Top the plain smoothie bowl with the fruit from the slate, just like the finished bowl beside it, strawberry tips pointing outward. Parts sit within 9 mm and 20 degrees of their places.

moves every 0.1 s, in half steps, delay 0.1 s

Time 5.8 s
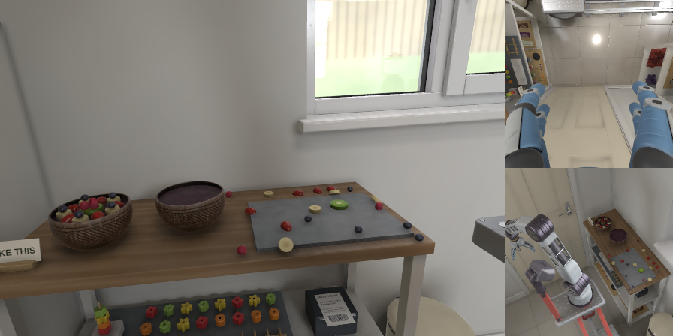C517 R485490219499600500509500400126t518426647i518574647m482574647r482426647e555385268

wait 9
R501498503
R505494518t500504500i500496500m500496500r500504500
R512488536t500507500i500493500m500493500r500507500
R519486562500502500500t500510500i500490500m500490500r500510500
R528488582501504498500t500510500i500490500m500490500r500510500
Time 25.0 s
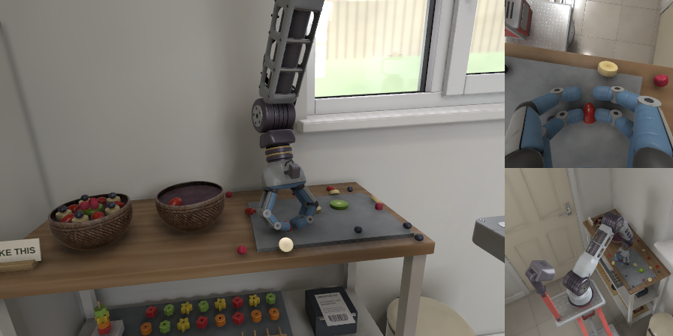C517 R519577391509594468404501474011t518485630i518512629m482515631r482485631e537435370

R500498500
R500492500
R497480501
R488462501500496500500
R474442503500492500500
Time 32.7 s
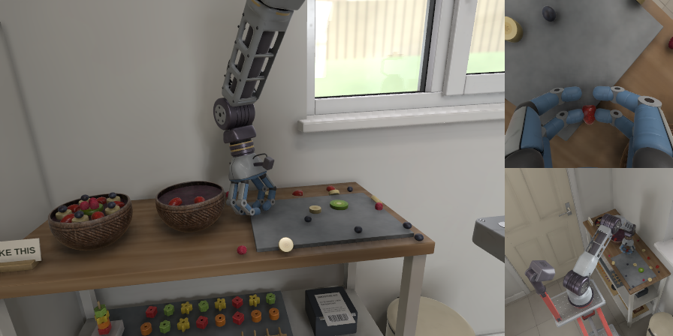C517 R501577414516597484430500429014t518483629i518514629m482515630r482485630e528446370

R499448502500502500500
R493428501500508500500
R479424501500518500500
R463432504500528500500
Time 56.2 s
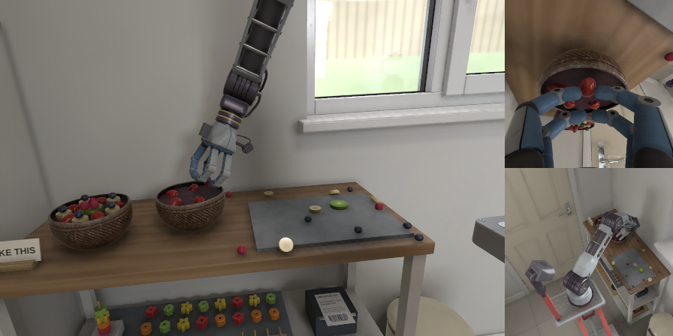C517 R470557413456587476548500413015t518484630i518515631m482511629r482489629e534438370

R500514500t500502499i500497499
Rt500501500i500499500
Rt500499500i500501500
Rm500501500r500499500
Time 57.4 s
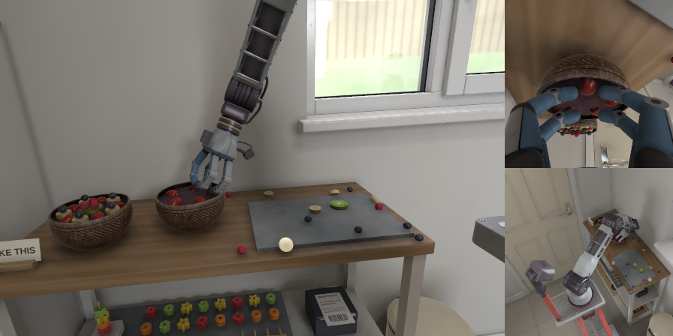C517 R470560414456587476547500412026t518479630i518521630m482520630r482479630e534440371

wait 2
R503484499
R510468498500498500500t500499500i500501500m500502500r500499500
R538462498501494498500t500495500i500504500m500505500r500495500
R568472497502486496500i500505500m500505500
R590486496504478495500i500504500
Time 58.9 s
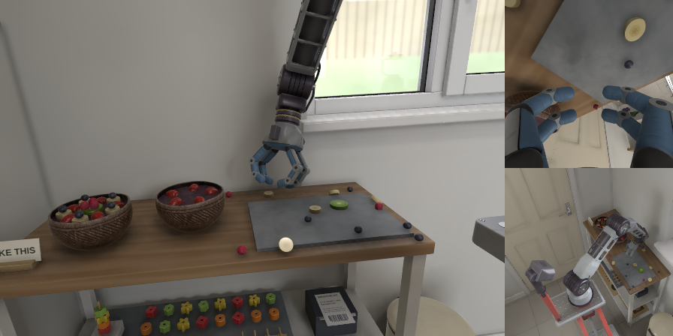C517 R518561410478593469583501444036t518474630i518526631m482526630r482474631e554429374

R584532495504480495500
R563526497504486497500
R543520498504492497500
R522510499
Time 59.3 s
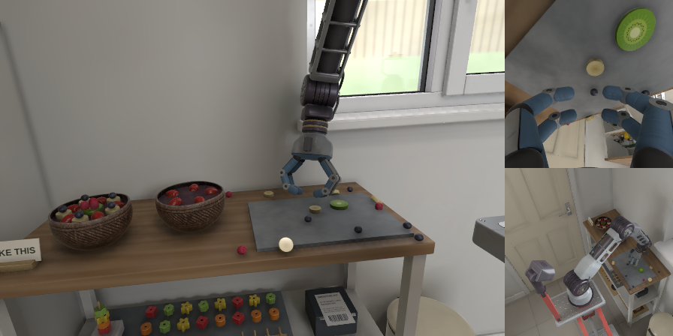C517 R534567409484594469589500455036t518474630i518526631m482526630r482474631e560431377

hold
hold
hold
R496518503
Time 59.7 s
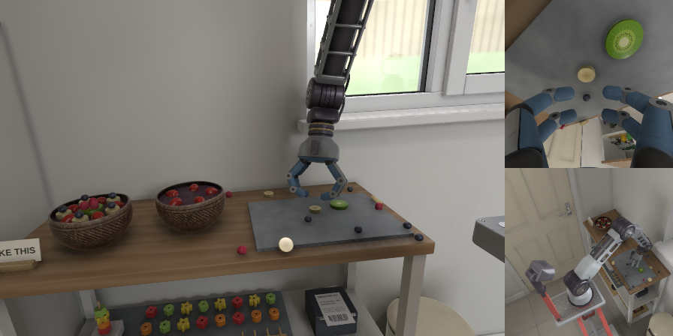C517 R536568409485594470590500456036t518474630i518526631m482526630r482474631e560430377

R497534505
R498538504
R498530504
R499524502
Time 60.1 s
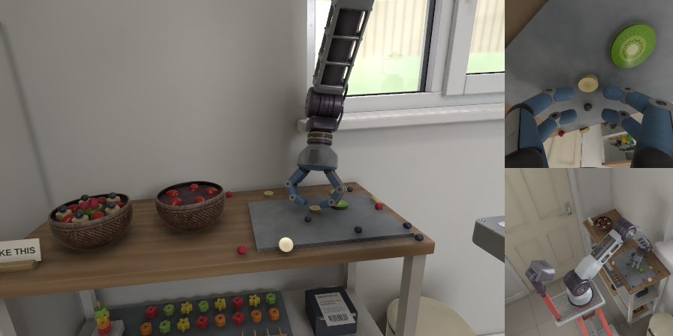C517 R535575410485594469590500456036t518474630i518526631m482526630r482474631e559436380

R499516502
hold
R500502500
hold
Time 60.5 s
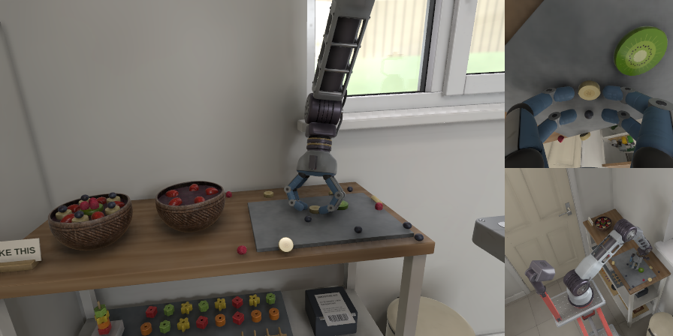C517 R535577410485594470590500456036t518474630i518526631m482526630r482474631e559438381

hold
Rt500505500i500497500m500497500r500503500
Rt500506500i500495500m500495500r500505500
hold
Rt500503500i500495500m500495500r500505500
Ri500495500m500496500r500505500
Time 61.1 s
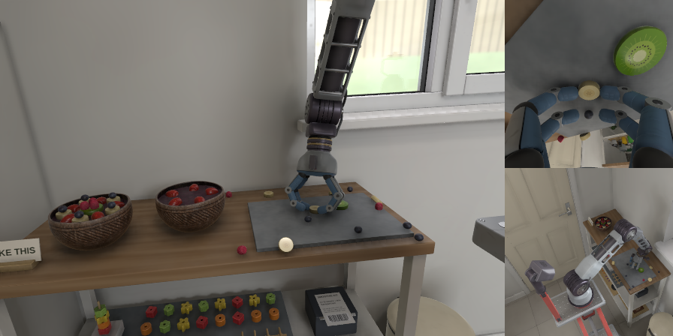C517 R535577410485594470590500456027t518479630i518522631m482521630r482478631e559438381

Rt500497500i500499500m500500501r500501500
Rt500499499i500497498m500498499r500502499
Ri500498498
Rt500503500i500496499m500496499r500503499
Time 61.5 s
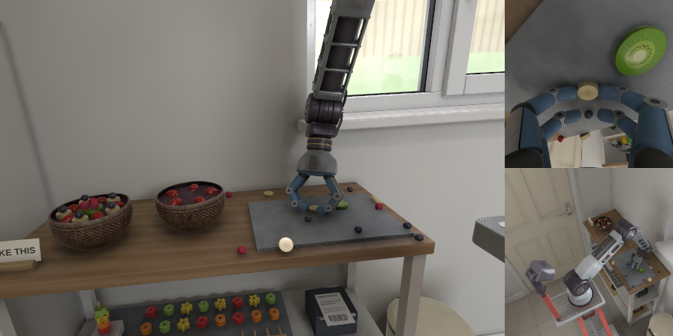C517 R535577410485594470590500456026t518478630i518520630m482519630r482481630e559438381

R500498500
R498490499t500503500
R496476498i500496499m500498500r500502500
R483460499498498499500t500503499r500502500
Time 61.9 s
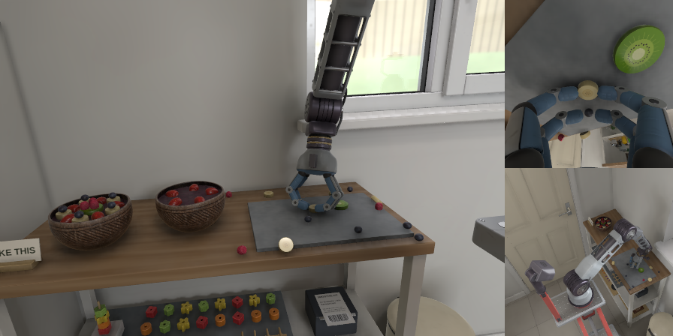C517 R535576410485594470590500456024t518479631i518519630m482516630r482484629e559437380

R466442497497498496500i500495499
R445434494496496494500
R426434492495494491500
R411446491495492491500
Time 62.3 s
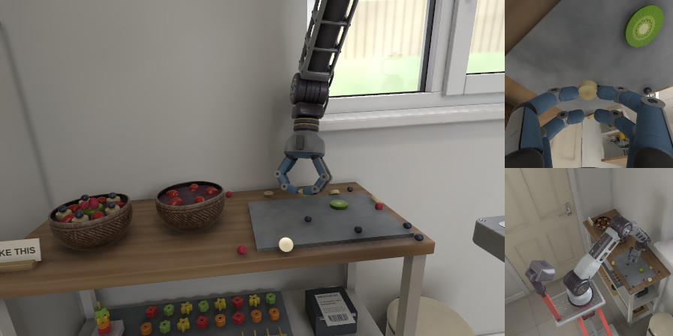C517 R524562409490594467591495459022t518480631i518518631m482515629r482485629e552429374

R405456490494492490500
R401468489494492488500
R398476487494492488500
R397482489496490489500
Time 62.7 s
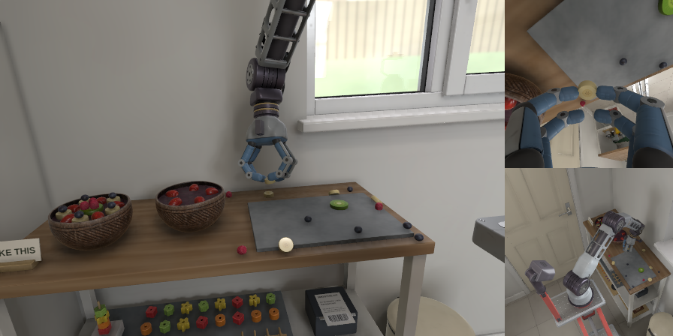C517 R503554406500593463593486465021t518480631i518517631m482515629r482486629e539432369

R396488491496492489500
R399494490496494489500
R403500490497494492500
R420502491
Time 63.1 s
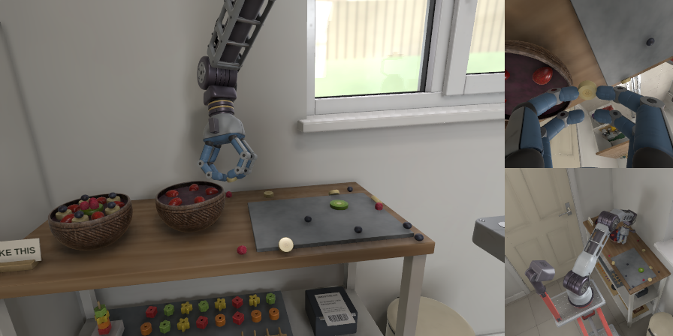C517 R482552404509592461593478470021t518480631i518517631m482515629r482486629e525443366

R443502493498498499500
R468502498
R485502499500500500500
R498500499
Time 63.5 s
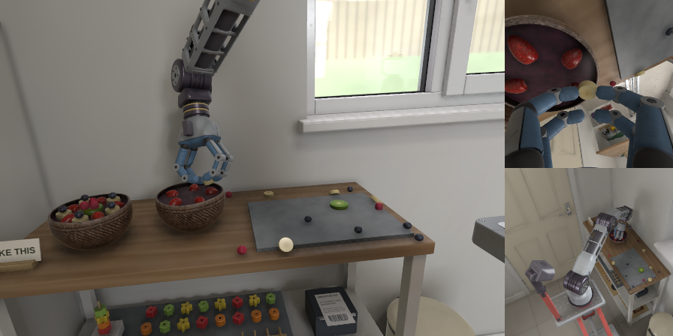C517 R473553403510591461593477471021t518480631i518517631m482515629r482486629e521448365

hold
R500500500
R500508500
R500524500
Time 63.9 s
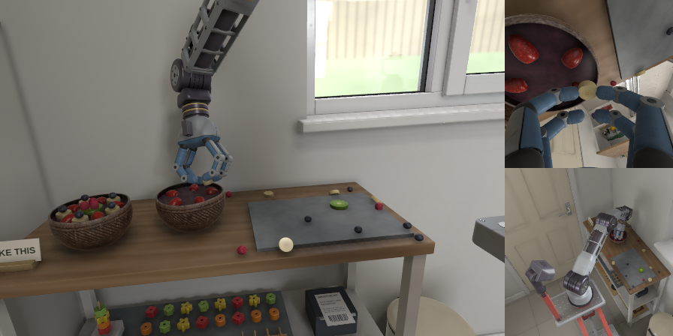C517 R473553403510591461593477471021t518480631i518517631m482515629r482486629e520448365

R498532499
R498532499
R498526499
R500516500
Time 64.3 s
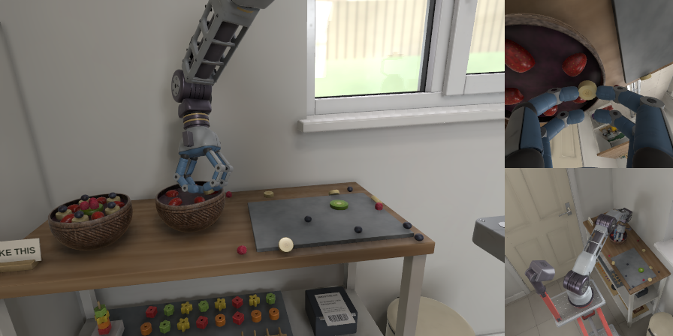C517 R473560403510591461593477471021t518480631i518517631m482515629r482486629e519453366

R500508500t500501499i500499499
Rt500499500i500499500
Ri500501500m500501500r500499500
Rt500499500
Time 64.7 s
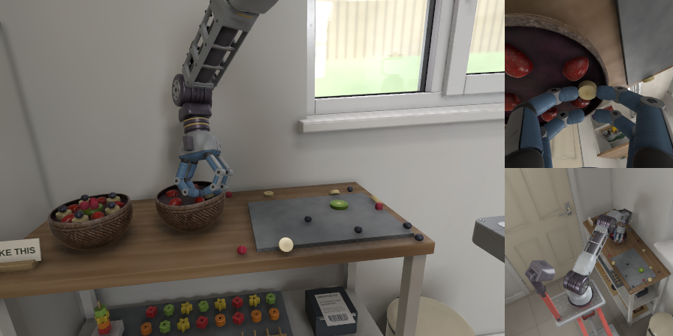C517 R473561403510591461593477471022t518479631i518517631m482515629r482486629e519453366

Rt500499500i500502500m500502500r500498500
Rt500498500m500502500r500498500
Rt500495500i500505500m500506500r500494500
Ri500506500m500508501r500492501
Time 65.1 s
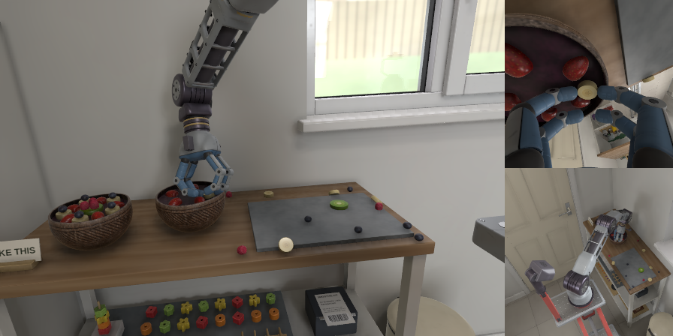C517 R473561403510591461593477471027t518477631i518520631m482517630r482483629e519453366

Rt500498500i500505500
Rt500501500
hold
Rm500501500r500499500
hold
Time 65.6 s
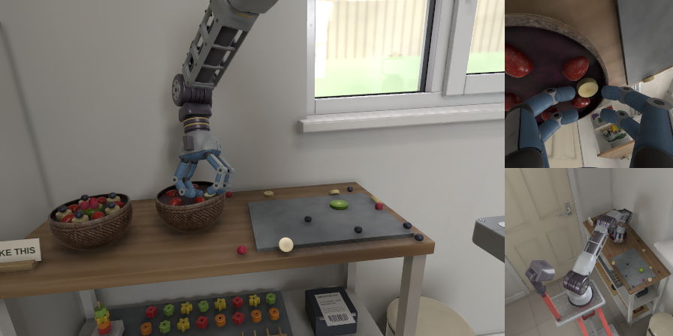C517 R473561403510591461593477471033t518475631i518525631m482524630r482476630e519453366

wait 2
R502482501502498501500
R508460502504496500500t500499500i500501500m500502500r500498500
R524434505511488501500
R547422509517476501500
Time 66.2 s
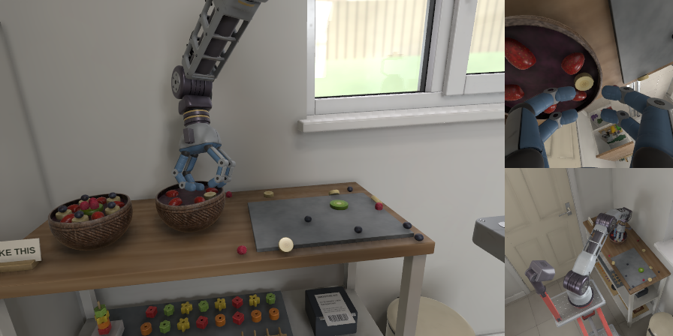C517 R474555403511592463594478473034t518475631i518525631m482525630r482475630e520449365

R574418513527466504500t500499500
R593430518534456507500
R608446520536450513500
R614466525534448518500
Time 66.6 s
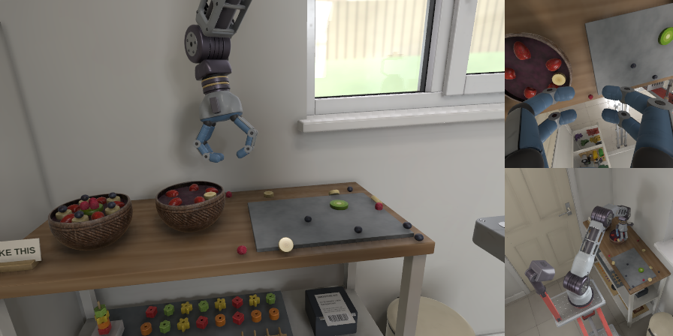C517 R494538408512599491599488500035t518474631i518526631m482526630r482474630e534419354

R620482528526444519500
R621496529518440517500
R615508528509440513500
R609516527506440512500
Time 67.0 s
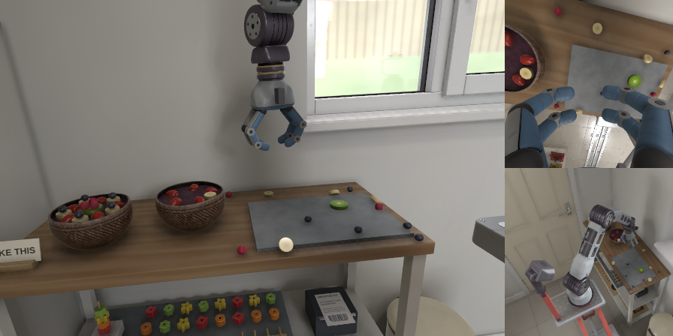C517 R519536415498600508591498541035t518474631i518526631m482526630r482474630e552406352

R594522525508444511500
R581522521512452512500
R560522513513462515500
R548518511512470517500
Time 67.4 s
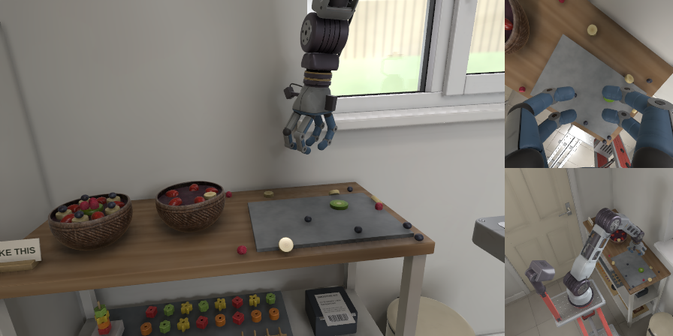C517 R536541419486598513572502570035t518474631i518526631m482526631r482474630e564405356

R538514509511476519500
R531512508511480519500
R528512507511482519500
R528514507510482520500
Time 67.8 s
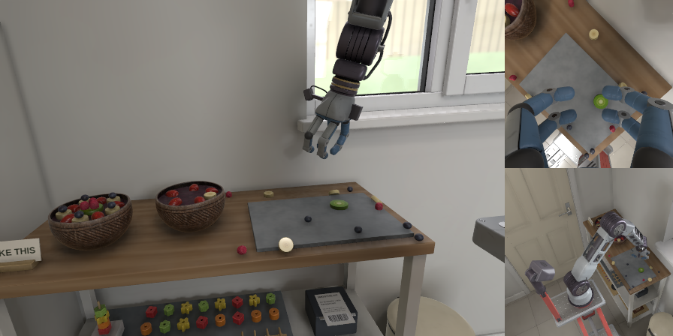C517 R544544421471594517560504580035t518474631i518526631m482526630r482474630e572406359

R532514506512482526500
R538518509513480533500
R549522512515476543500
R562530514515472552500
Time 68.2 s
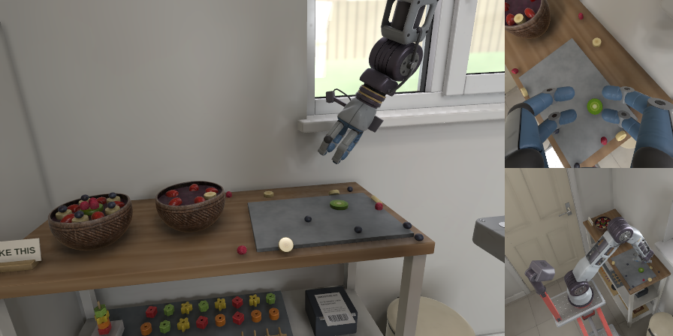C517 R550547422451585518548509587035t518474631i518526631m482526630r482474630e580409363

R575538515513472557500
R581546516508472557500
R583556512505474551500
R579560511501478540500
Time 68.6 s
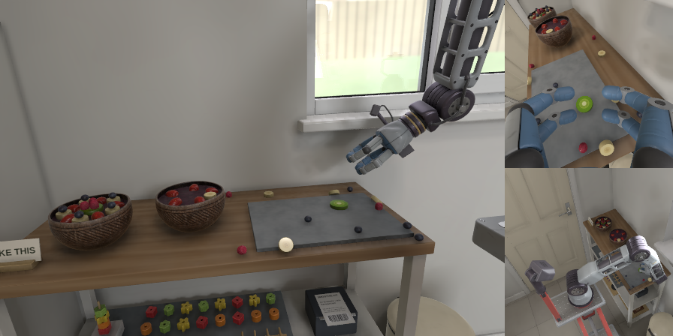C517 R565555425419558511524516596035t518474631i518526631m482526630r482474630e604429378

R561554507499484526500
R541540506498490513500
R519522502
R506508501499498502500
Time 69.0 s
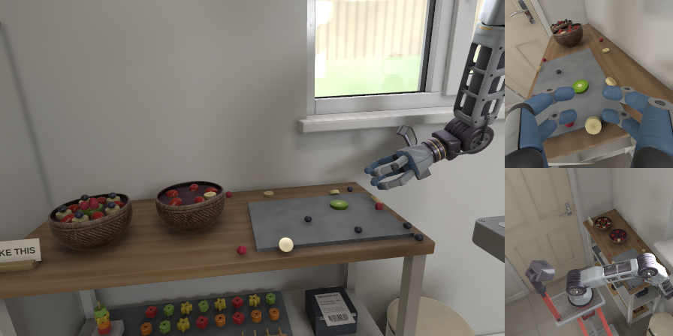C517 R577565427410543501511520597035t518474631i518526631m482526630r482474630e618452385

hold
hold
hold
hold
R498516499504496500500
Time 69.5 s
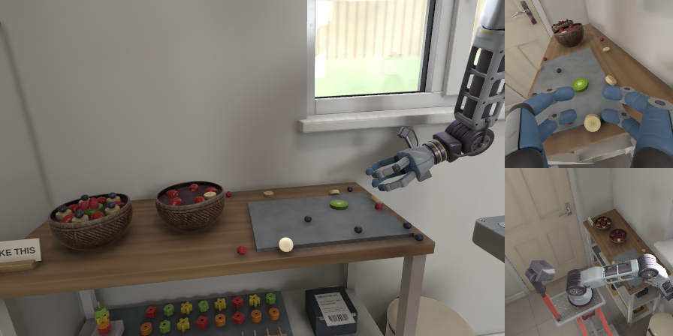C517 R577565426410543501510520597035t518474631i518526631m482526630r482474630e619454385

R499534497509494500500
R500538496509494500500
R502532496507494499500
R500522500
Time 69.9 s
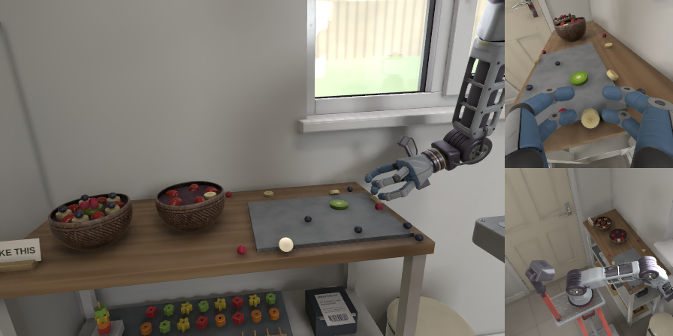C517 R577572426410543499506514599035t518474631i518526631m482526630r482474630e620460387

R498514499
R500506500
hold
hold
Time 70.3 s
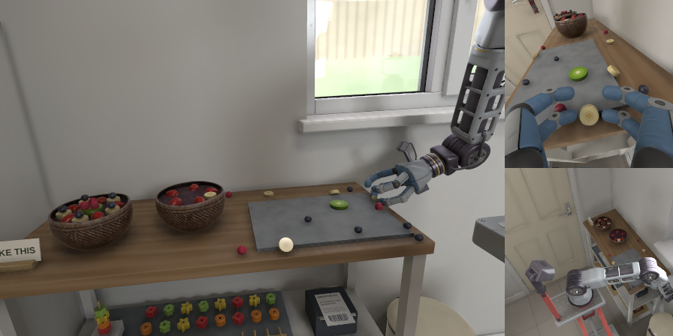C517 R577574426410543499505514599035t518474631i518526631m482526630r482474630e620462387

R500500500
Rt500502500i500498500m500498500r500502500
Rt500506500i500494500m500495500r500505500
hold
Rm500495500r500505500
Rt500502500
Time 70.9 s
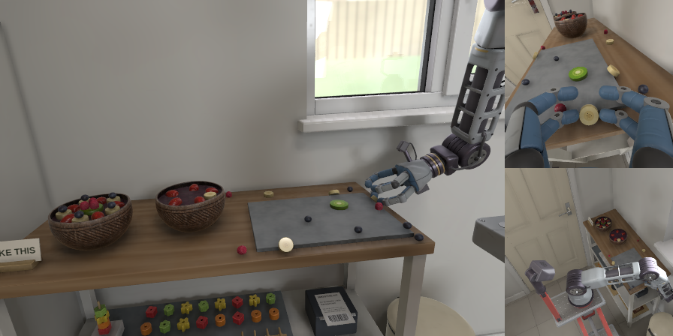C517 R577574426410543499505514599025t518480631i518520631m482522630r482478630e620462387

Rt500497500i500499499m500499500r500501500
Rt500498499i500496498m500497499r500503499
hold
Rt500502499i500496499m500496499r500504499
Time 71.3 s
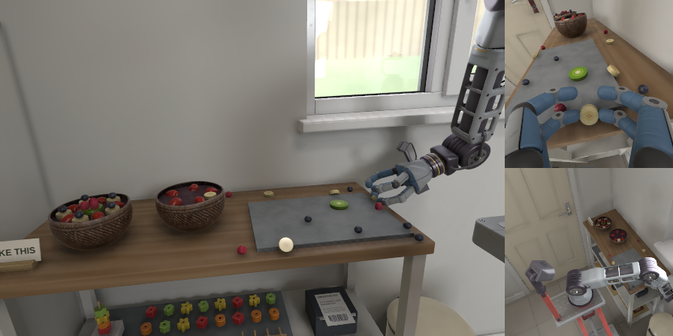C517 R577574426410543499505514599023t518478630i518517630m482520631r482479631e620462387

hold
R498496499
R494482499i500499500
R484468497499500497500
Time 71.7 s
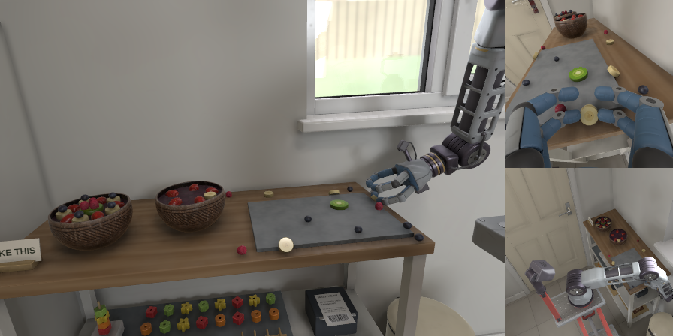C517 R576573426410543499505514599019t518480630i518515629m482520631r482480631e619460387

R460456490498498495500
R433446486500498491500
R412448481499496488500
R402454478496496485500
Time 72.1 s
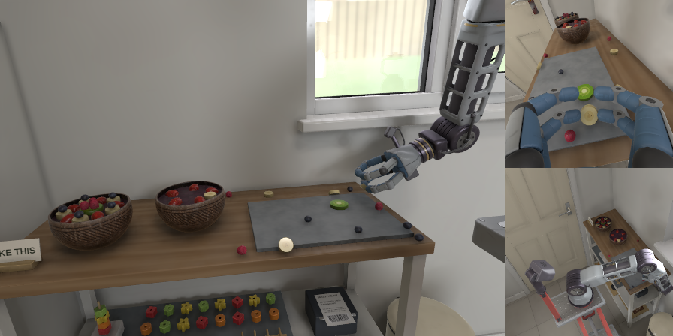C517 R564562423413549497505514599018t518480630i518515629m482519631r482480631e609446385

R396464477496496480500
R391468477497494479500r500503499
R389476477497494479500
R389480477497494479500
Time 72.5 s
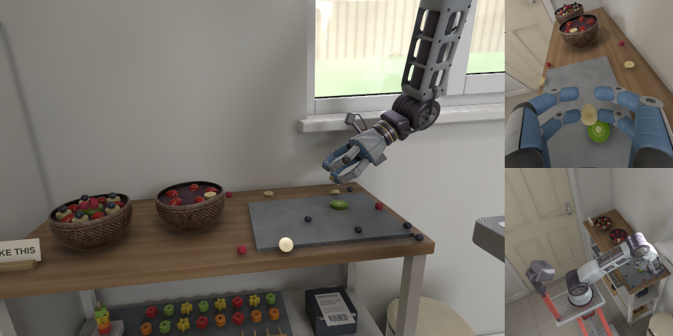C517 R544556418420560493504516599018t518480630i518515629m482519631r482481631e594435382

R389484477496494476500
R389488477496494476500
R390490475497492474500
R390492475497492474500
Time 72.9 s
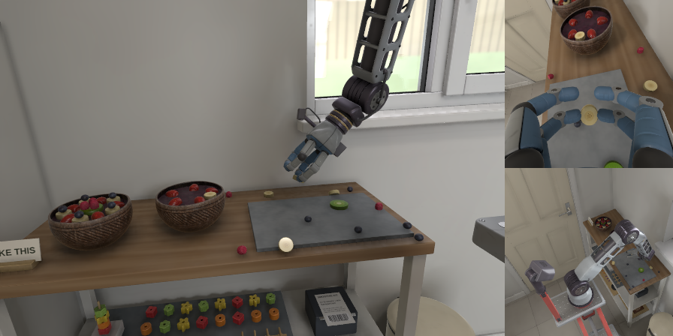C517 R520554413432573488502518598018t518480630i518515629m482519631r482481630e573425376

R388494476499494475500
R389496477498494477500
R389498477498492477500
R389500477497494479500
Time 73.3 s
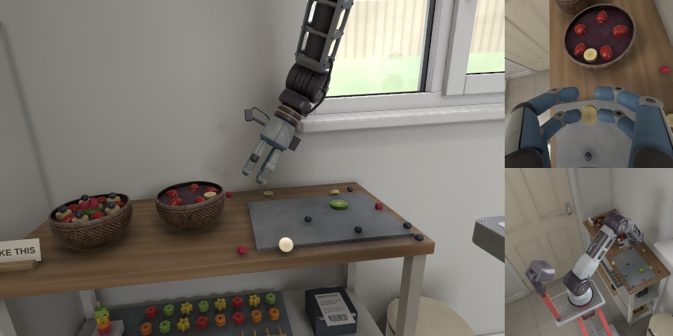C517 R494553407450585483500520598018t518480630i518515629m482519630r482481630e549423367

R388500474496494480500
R392502476498496481500
R394502476499496484500
R402504478499496488500
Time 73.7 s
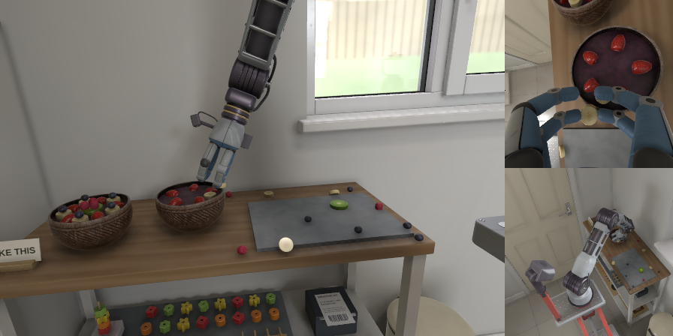C517 R470553402462590480499522598018t518480630i518515629m482519630r482481630e533428362

R422504483499498493500
R446502488500500496500
R471500495
R491502500500500500500
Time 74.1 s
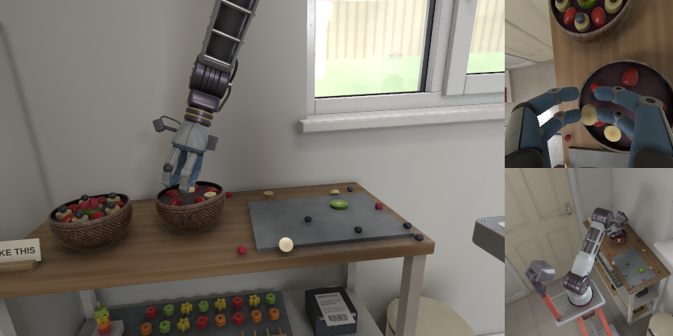C517 R458554399466592479499522598018t518480630i518515629m482519630r482481630e525432359

R500500500
hold
hold
hold
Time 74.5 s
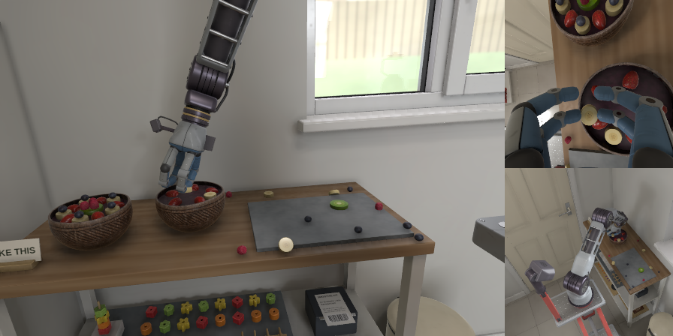C517 R458554399466592479499522598018t518480630i518515629m482519630r482481630e525432359

R500514500
R499526497
R499528497
R499522497499498502500
R500516500
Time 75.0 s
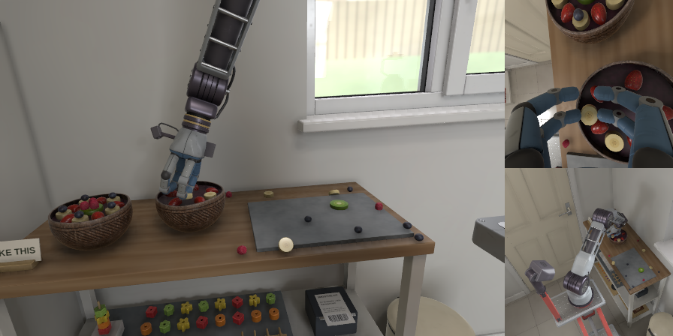C517 R458558399466592479499522598018t518480630i518515629m482519630r482481630e524435360

R500510500
R500504500t500499500i500502500m500499499r500500499
Rt500497501i500507501m500503500r500497500
Rt500496501i500509501m500505500r500495500
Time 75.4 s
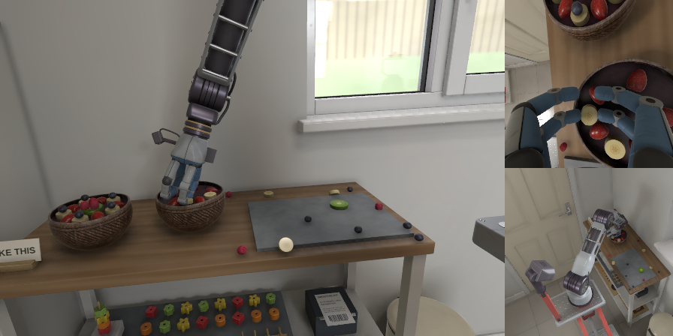C517 R458560399466591478498523597019t518480630i518515629m482519630r482481630e523437361

Rt500496501i500508501m500505500r500495500
hold
hold
hold
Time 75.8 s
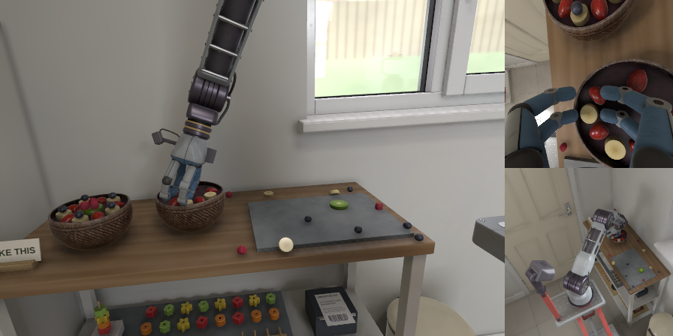C517 R458560398466591478498522597032t518476631i518524630m482524630r482476630e523437361

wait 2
R502482501
R508466506501498498500i500501500m500501500
R532462526503486493500t500499500i500502500r500499500
R555474548504472486500
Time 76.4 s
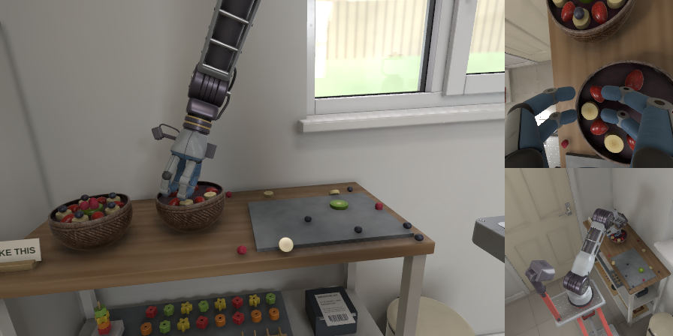C517 R459556399467592478497522598033t518475631i518525630m482525630r482475630e525433360

R574486564509458480500t500499500m500501500
R581500567514450476500
R580508569516446475500
R575514566520444476500
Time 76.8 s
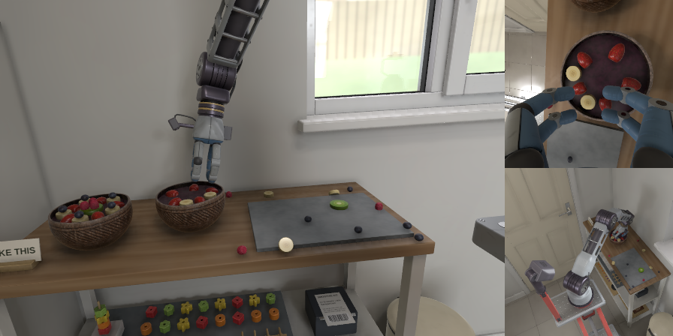C517 R475554413488597478469517593036t518474631i518526630m482526630r482474630e529437366

R571518565524442478500
R568520563525442481500
R567522565526444482500
R565524568527444484500
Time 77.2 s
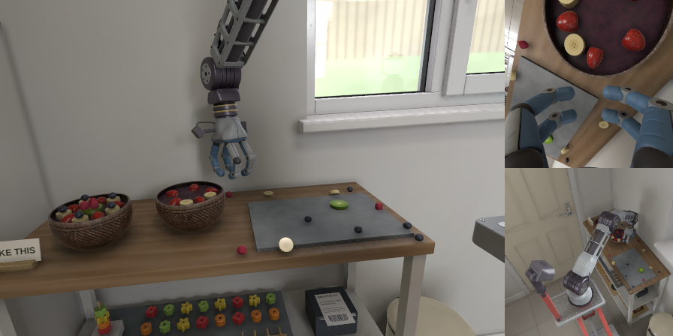C517 R491557427509599495435510575036t518474631i518526630m482526630r482474630e530439368

R565530573530444488500
R566534575531446490500
R562538574529452494500
R557540567523460498500
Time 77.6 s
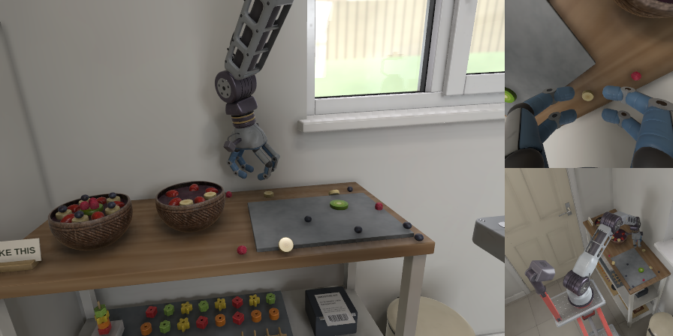C517 R504563442515597517413504549036t518474631i518526630m482526630r482474630e533440370

R543536549516474499500
R528530531509486500500
R513516515504494500500
R504504506
